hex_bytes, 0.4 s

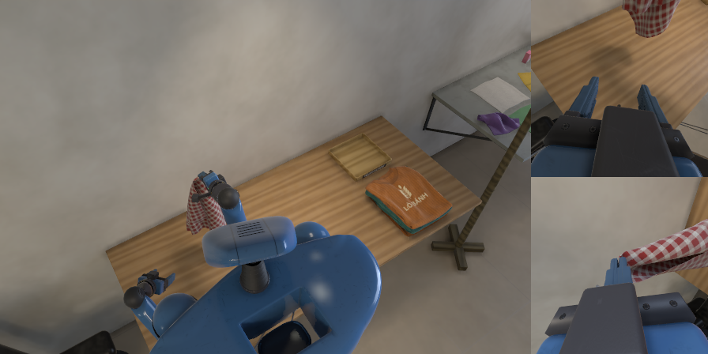R -283 1315 1108, -52 37 77, 30 92 -24, 2. L -455 1603 842, 21 66 72, 97 -2 -26, 67. Base. Camera 2741, -2 77 64, 100 3 0

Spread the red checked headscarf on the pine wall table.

88668A6EE92184B8D7F3F7D28B17D07608C68B2489800800800
